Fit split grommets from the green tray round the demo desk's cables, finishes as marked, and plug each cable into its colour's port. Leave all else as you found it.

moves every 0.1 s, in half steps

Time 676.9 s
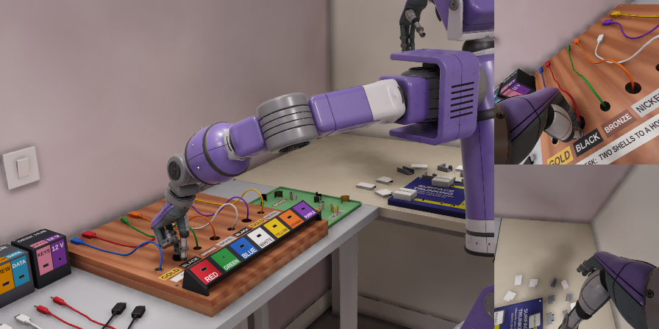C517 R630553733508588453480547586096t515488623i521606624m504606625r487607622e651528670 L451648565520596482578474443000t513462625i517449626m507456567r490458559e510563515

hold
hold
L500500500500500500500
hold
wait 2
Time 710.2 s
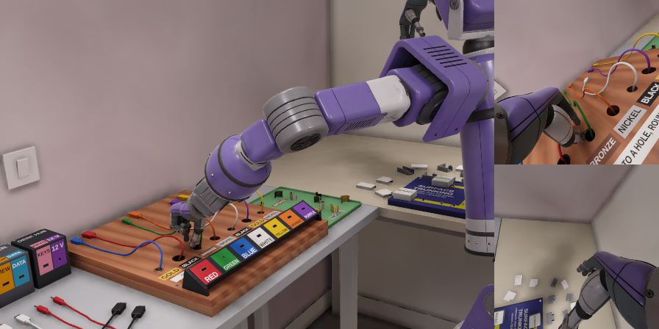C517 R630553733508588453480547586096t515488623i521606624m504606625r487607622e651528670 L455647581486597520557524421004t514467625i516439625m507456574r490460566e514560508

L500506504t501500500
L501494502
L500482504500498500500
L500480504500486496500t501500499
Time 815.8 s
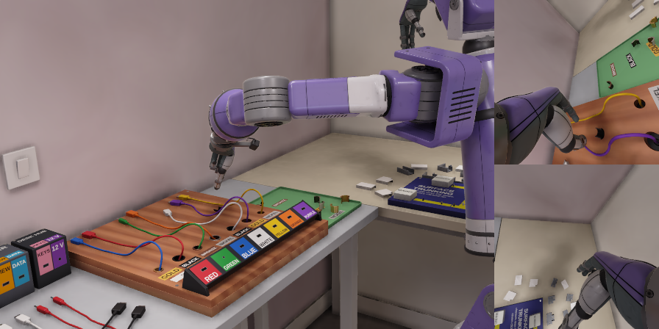C517 R630553733508588453480547586096t515488623i521606624m504606625r487607622e651528670 L473630635468595506483501401016t515475624i515432625m506456574r490460566e503558544

L507524484507560523500
L504532488511560521500e507550475
L501538491515562520500e508566484
L499542492516560517500e510568494
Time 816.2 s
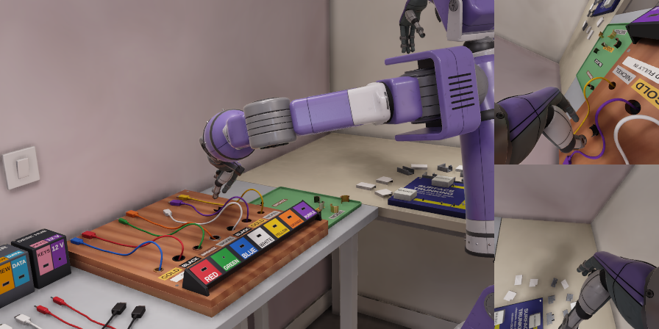C517 R630553733509588453480547586096t515488623i521606624m504606625r487607622e651528670 L474637634463588530443504418016t515475624i515432625m506456574r490460566e504568539

L497538497519552514500
L498540501515542511500
L495534504509524507500
L496526506503510503500
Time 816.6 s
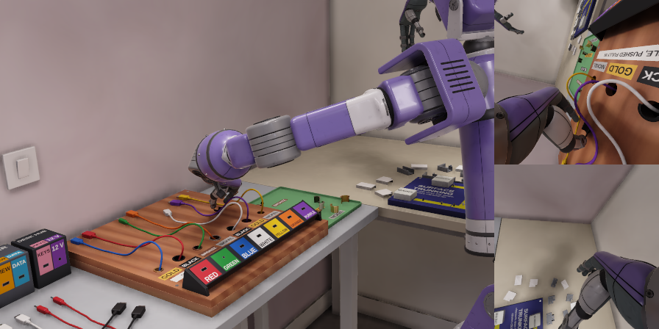C517 R630553733508588453480547586096t515488623i521606624m504606625r487607622e651528670 L473644635467582547424506436016t515475624i515432625m506456574r490460566e506578541

L498522505
L497518503
L497512503
L497510503
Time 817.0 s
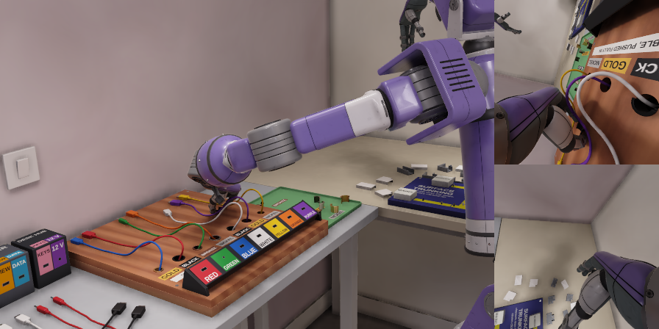C517 R630553733508588453480547586096t515488623i521606624m504606625r487607622e651528670 L472648636467582547423506436016t515475624i515432625m506456574r490460566e506581544

hold
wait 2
Lt501496500i500505500
hold
Lt500496500i500505500
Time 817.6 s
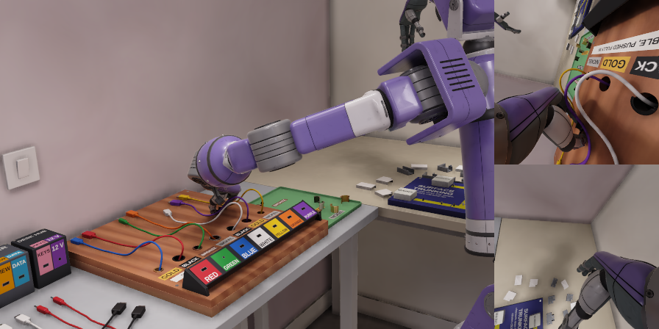C517 R630553733508588453480547586096t515488623i521606624m504606625r487607622e651528670 L472648636467582547423506436012t515473624i515435626m506457574r490460566e506581544

Lt500497500i500505500
Lt500497500i500505500
Lt500501500i500501499
Lt501495499i501506498m500500499
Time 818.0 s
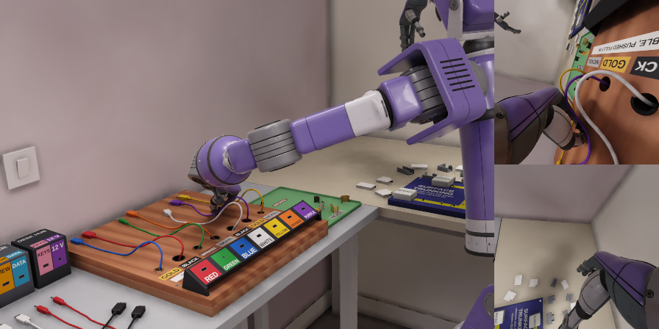C517 R630553733508588453480547586096t515488623i521606624m504606625r487607622e651528670 L472648636467582547423506436009t515471624i515438626m506457574r490460566e506581544

Lt501489497i501511496m500500497r500500497
Lt502484496i502514496
Lm500500497r500500497
Lt501490498i501508498m500500497r500500497
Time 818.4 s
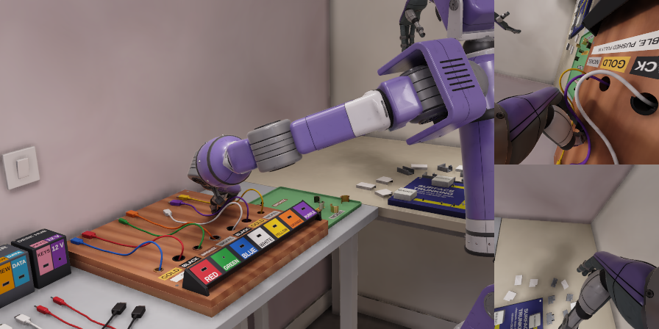C517 R630553733508588453480547586096t515488623i521606624m504606625r487607622e651528670 L472648636467582547423506436007t515470624i516440625m506456571r490460563e506581544

Lt501493498i501506498m500500497
Lm500500497r500500497
Lm500500497r500499497
Lm500500497
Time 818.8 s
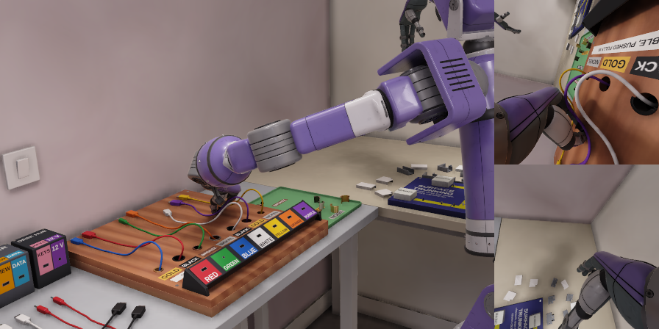C517 R630553733508588453480547586096t515488623i521606624m504606625r487607622e651528670 L472648636467582547423506436008t515470624i516439625m506456567r490459558e506581544

hold
Lm500500497r500499498
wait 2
L502498499
L503494497
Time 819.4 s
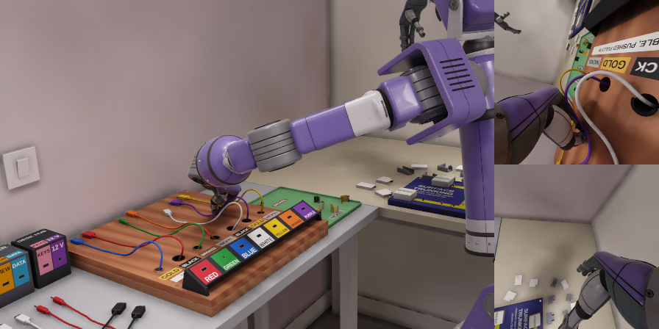C517 R630553733508588453480547586096t515488623i521606624m504606625r487607622e651528670 L472648636467582547423506436008t515470624i516439625m506456564r490458556e506581544

L502492495
L504488494
L506486493
L504484494
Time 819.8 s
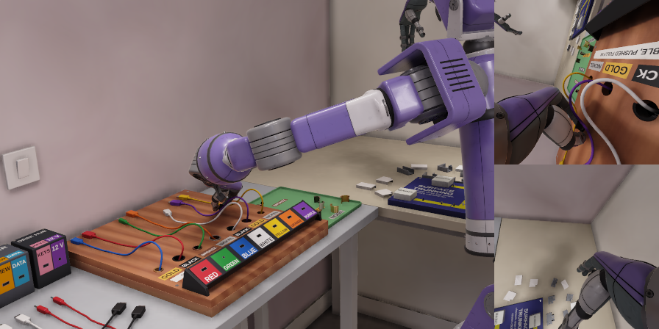C517 R630553733508588453480547586096t515488623i521606624m504606625r487607622e651528670 L473645634467582547423506436008t515470624i516439625m506456564r490458556e506580542

L502482495
L501482497
L500486500
hold
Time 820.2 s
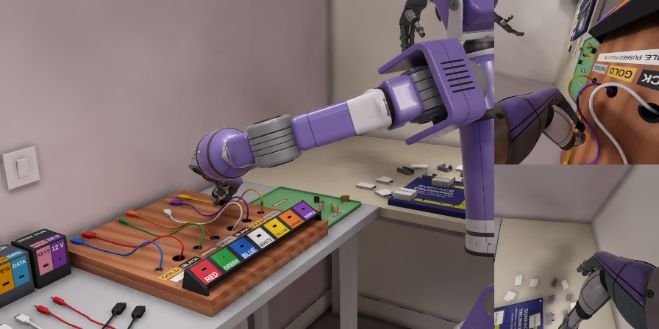C517 R630553733508588453480547586096t515488623i521606624m504606625r487607622e651528670 L474642634467582547423506436008t515470624i516439625m506456564r490458556e506578540

L500498500
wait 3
L500492500
L500484500
L500468500499500498500
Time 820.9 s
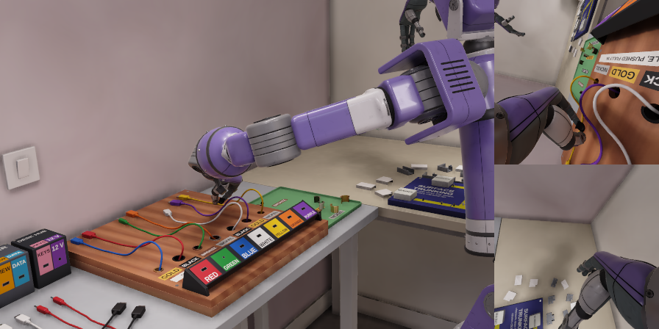C517 R630553733508588453480547586096t515488623i521606624m504606625r487607622e651528670 L474640634467582547423506436008t515470624i516439625m506456564r490458556e505577539

L499454503497496497500e495470493
L500450504485480489500
L499460507475464480500
L496474510473456472500
